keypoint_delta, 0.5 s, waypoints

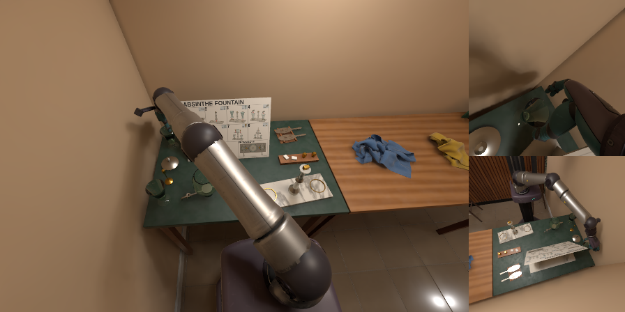R -332 630 675, 0 100 0, -56 1 83, 86, tips 15 -3 124, 24 97 125, 7 97 125, -10 40 65, -21 39 59. Base. Camera 795, 0 79 61, 100 0 0

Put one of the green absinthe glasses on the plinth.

R500552499503500498495500504i500500500m500500500r500500500l500500500 B500500500
